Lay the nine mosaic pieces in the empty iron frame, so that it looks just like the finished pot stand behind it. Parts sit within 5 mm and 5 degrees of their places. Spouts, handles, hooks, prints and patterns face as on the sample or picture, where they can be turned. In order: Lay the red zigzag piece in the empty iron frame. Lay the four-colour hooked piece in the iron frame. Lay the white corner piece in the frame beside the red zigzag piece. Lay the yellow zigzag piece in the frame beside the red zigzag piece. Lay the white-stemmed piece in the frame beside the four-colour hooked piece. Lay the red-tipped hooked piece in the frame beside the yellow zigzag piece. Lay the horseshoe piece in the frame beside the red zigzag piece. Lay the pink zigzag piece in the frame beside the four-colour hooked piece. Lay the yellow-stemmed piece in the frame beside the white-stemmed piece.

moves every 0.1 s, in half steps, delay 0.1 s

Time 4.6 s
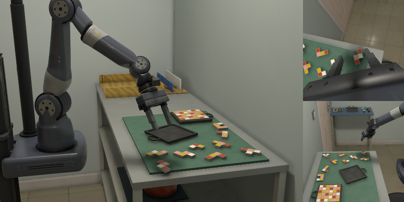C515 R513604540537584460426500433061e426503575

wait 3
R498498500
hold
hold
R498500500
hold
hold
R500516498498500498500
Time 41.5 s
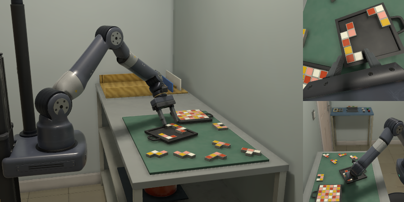C515 R526635642534582454420500440061e458533625

R485478446498492500500
R479480422498490502500
R476484411498490502500
R473488406498490502500
R471492404498492502500
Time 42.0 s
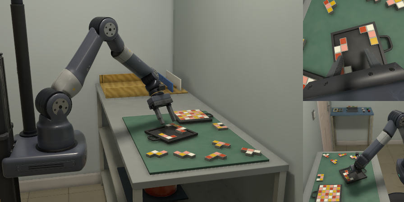C515 R522629626537581456424499435061e453523615

R473492404500494502500
R473494404500494502500
R473496404500496502500
R473496404502498502500
R473498404504498503500
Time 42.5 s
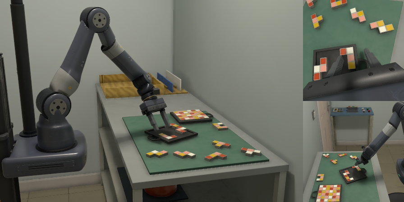C515 R514628601539582457429497430061e446514600

R473500406504500501500
R473500406504504501500
R475502413504506501500
R481504426504504501500
R485506444502504500500
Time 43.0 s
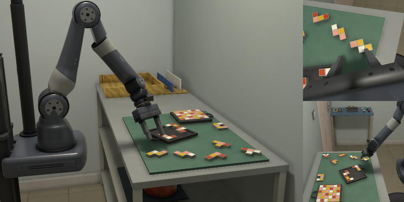C515 R506629574537584461428499431061e441508585

R488508461502504500500
R492506478
R496502491
hold
R500500500
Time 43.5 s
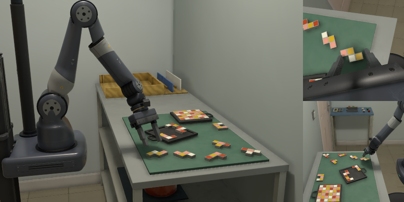C515 R504630566536585461427500432061e441508583

hold
R500506500
R498518500
R498528500500502502500
R498530500
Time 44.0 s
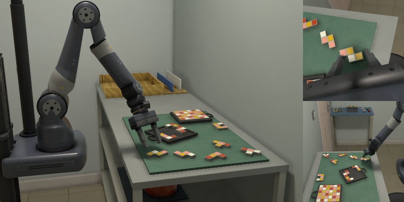C515 R504634566535585461426500432061e444510584

R498528500
R498526500
R498520500
R500514498
hold
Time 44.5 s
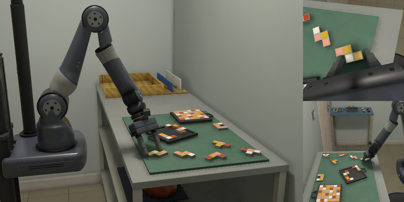C515 R504640567535585461426499433061e450512585

R500502500
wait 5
R498500500
hold
hold
hold
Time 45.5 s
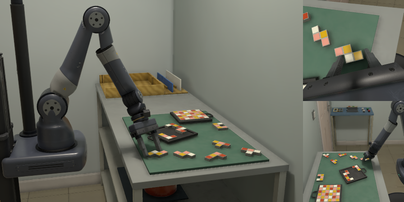C515 R504640567535585461426499433061e451513585

R500500500500500498460
R500500500500500498460
R498500500500500500460
R498498498500500500460
R498498498500500500490
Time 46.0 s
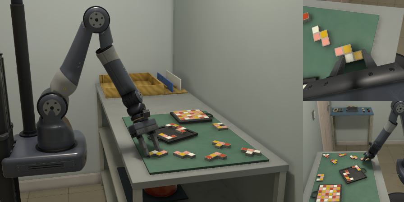C515 R504640567536585461426500433048e451513585

R500500500500500500490
R500494500500500500490
R500482500
R500470502500498498500
R502462509502492492500
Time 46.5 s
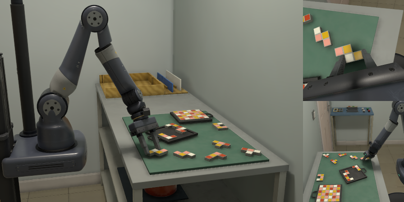C515 R504638567536585461426500432048e450512585

R507460518500484488500
R512464529501474486500
R517472538500468488500
R518480543502466490500
R519484545502466492500
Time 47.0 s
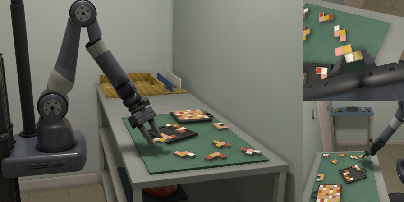C515 R507629574552580471443507418048e439507584

R519486545502466492500
R519490547501464494500
R518492549503464496500
R520494551502464498500
R520496549500464500500
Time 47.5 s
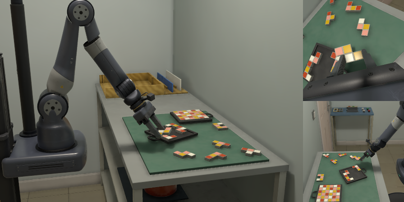C515 R512626587562578491473511404048e437507584

R520498549498466500500
R520498549498466502500
R520498551497464504500
R520500549497464504500
R520500549495466503500
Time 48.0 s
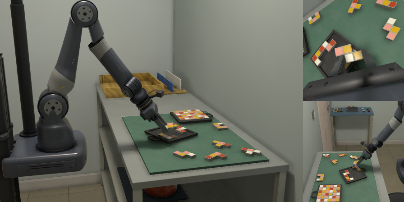C515 R518627601560579510506508400048e440508585

R520500551496464501500
R518502549496464501500
R520504549496464501500
R520506549496466501500
R520508549494466501500
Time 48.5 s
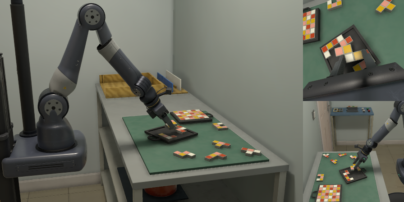C515 R524628616552581526541503409048e448512589

R518510543493470503500
R513510535493474503500
R509510526493480503500
R507512518495486503500
R504510509498492502500
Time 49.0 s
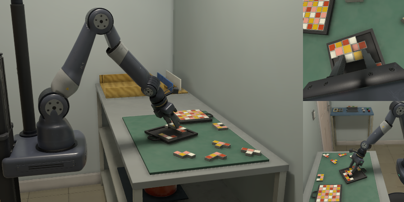C515 R528632625543585531560499420048e454516592

hold
hold
hold
hold
R496500501
R496502501
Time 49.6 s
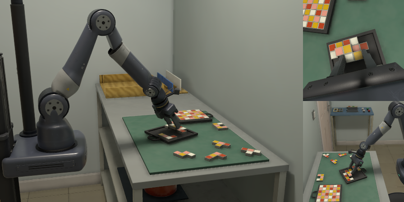C515 R528633626543585532561499421048e454516592

R496504501
R498506500
R498506498
R498508498
R498512498
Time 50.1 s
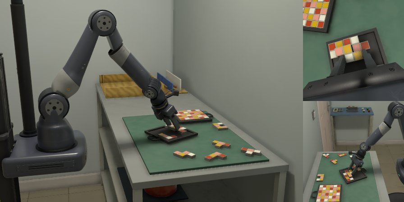C515 R528635626543585532561499421048e456517593

R498514498
R498514498
R498510500
R498506500
hold
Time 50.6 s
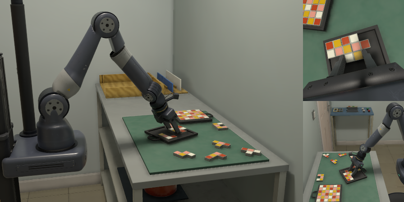C515 R528638626543585532561499421048e458518594

hold
R498500498500500500513
hold
hold
R500498500
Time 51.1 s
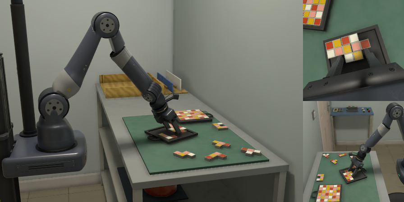C515 R528638626543585532561499421061e458519594

hold
R498496500
R498492498
R498484498
R501478496
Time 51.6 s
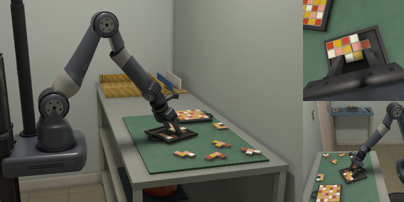C515 R528637626543585532561499421061e457518593

R513476488501506494500
R527478479504514491500
R542482464503522486500
R556482455502528482500
R564486450500530482500
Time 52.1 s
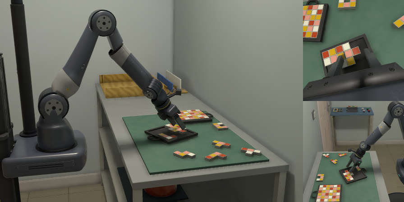C515 R535631620553580527551496414061e456517591

R566488446497532483500
R567490444497534483500
R566490446497532483500
R566492446495532483500
R566492446495534485500
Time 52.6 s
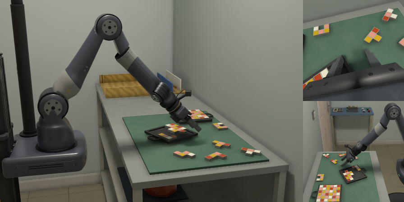C515 R555629604572569504518487402061e463522590

R564492450494532489500
R562492450494532491500
R560494449495534495500
R560496449496534497500
R560496449498532500500
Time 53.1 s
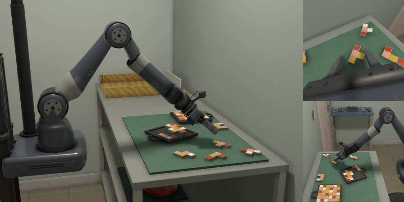C515 R571627592574564481490483402061e470528591

R559496451502532502500
R559496451507530504500
R559498453511528506500
R560498449515528507500
R557500453519524508500
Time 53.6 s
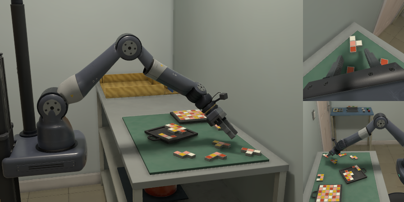C515 R588627578563569464463487408061e480539589

R549502459519516506500
R540502467518510504500
R530504476514508503500
R520504484510504502500
R508502493
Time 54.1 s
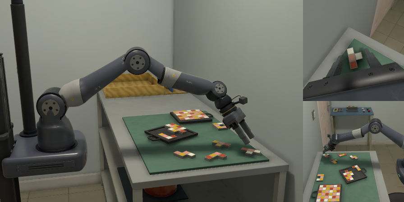C515 R599628569555577468452498413061e488552583

R500498498
hold
hold
R500512498
R502526498500502500500
R502532498
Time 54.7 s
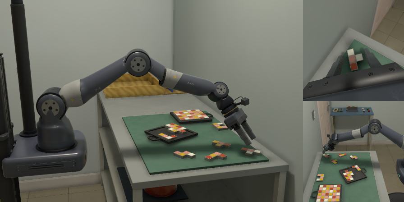C515 R600629568555578469452499412061e489554583

R502530500
R500526500
R498518500
R498510500
R498508500
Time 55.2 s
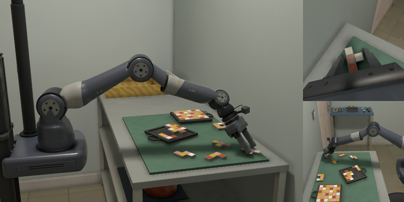C515 R601637568555578469451499413061e492559583

hold
hold
hold
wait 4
R496498499500500500460
R496498499500500500460
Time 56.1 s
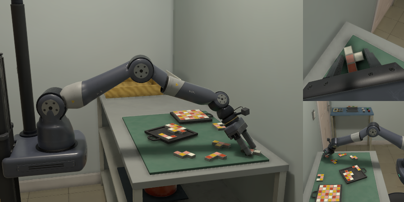C515 R601639568555578469451499413061e492559583

R498498500500500498460
R498498498500500500460
R498498498500500500490
R498498500500500500490
R498492500500500500490
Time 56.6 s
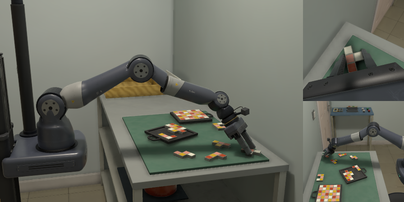C515 R601638568555578469451499413048e492559583

R498482500
R493470503498498498500
R486462507495492497500
R475462513488484498500
R463468521484476499500
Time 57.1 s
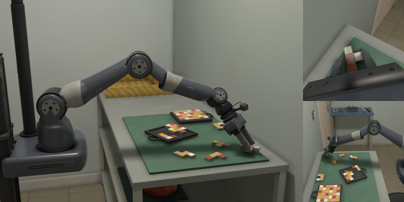C515 R600633569557576469453498412048e490554583

R458474526480472498500
R456480526480468496500
R454486525484468497500
R454488525486466499500
R454488525486466499500
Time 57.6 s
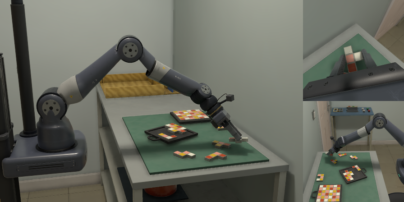C515 R588627576567569474481482403048e479537585

R454490525488466498500
R454492525490466498500
R454494525492464500500
R454496525494464501500
R452496527496464501500
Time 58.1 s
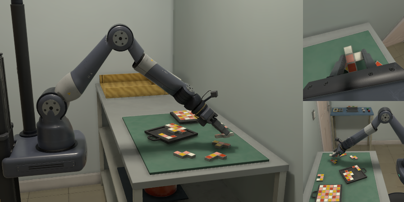C515 R577625583574567488510473404048e472529584

R450496526496464501500
R452496527496464501500
R452498527498464500500
R450500526498464498500
R449498528498464498500
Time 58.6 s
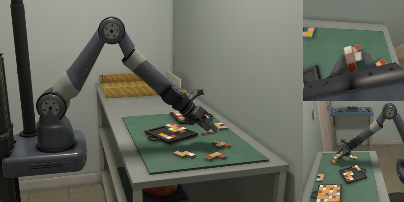C515 R564624591573567511541469414048e465522581

R449498528498462498500
R451500529500462500500
R452502527502464502500
R452500527502464502500
R452500527502464502500
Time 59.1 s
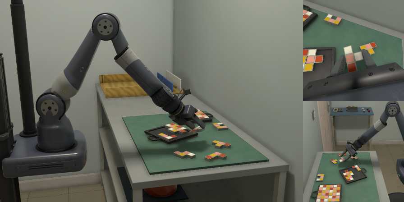C515 R551625598566566535568467434048e461519578

R453502527501464504500
R453502527503462505500
R456500526503462505500
R456502526501464506500
R456502526499464506500
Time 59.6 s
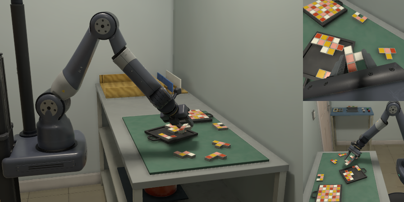C515 R538625606548568556587471461048e460518576

R458502524499464506500
R458502524500464508500
R459504522498464508500
R461504522496464507500
R463502523496464507500
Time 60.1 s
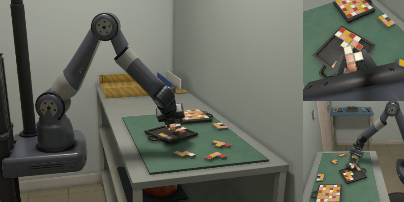C515 R527626613522571567597477493048e461519576

R463502521496464507500
R463504519496464507500
R465506519494466509500
R465504519492466509500
R465506519492466509500
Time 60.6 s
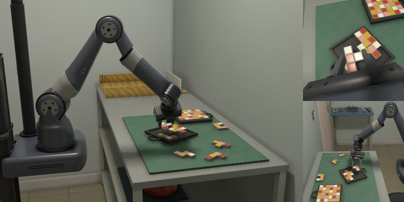C515 R517628619494575566595485527048e465522579

R467506520492466509500
R470506516492468509500
R475506513492472509500
R481508510494480507500
R486508507497486505500
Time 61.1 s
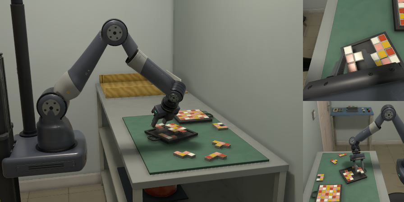C515 R509630624469578554583495555048e468525585

R489506502497492504500
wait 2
R500498500
hold
R498502500
R498506498
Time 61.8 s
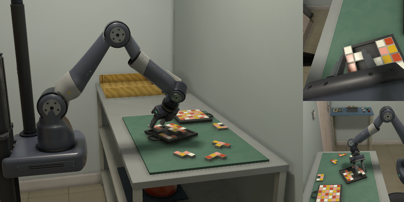C515 R507631625463578550580499560048e470527587

R498508498
R498508498
R498510498
R498514498
R498514500
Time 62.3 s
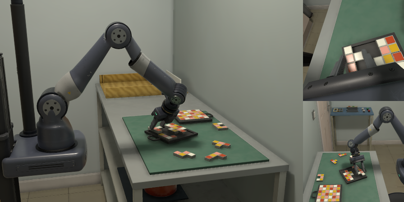C515 R507634625463578550580499560048e471528587

R498512500500500498500
R498508500
hold
hold
R498500500500500500510
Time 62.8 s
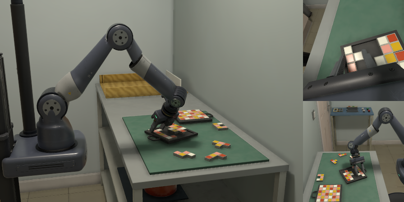C515 R507637625464578550580498560048e472529587

R498498500500500500508
R498496500
R498492500
R498484498
R501478496500502500500
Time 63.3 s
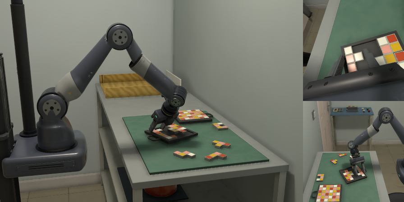C515 R507636625463578550580498560056e472529587

R509476488500508498500
R517480479501516496500
R528482465501526496500
R538484455500534498500
R541488451500538500500
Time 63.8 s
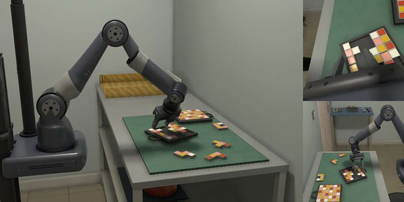C515 R512630619473579555588496547056e469525583

R543490452498538498500
R541492449498538498500
R541494449500536498500
R544494448502536498500
R546494448502538500500
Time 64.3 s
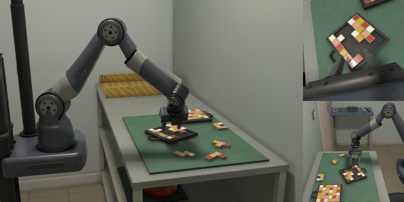C515 R524628605495579561599496514056e467524575

R546496446500538500500
R546496446500536498500
R546496444502536498500
R548496445502538498500
R548496445502538498500
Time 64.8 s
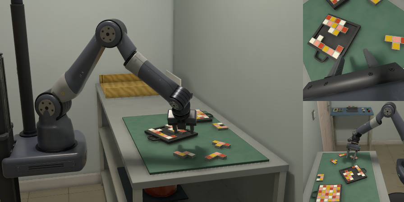C515 R537627590517578560598496478056e467524567

R549496443504536499500
R552498439504536499500
R552500439504538499500
R551500441505538497500
R551502441505536497500
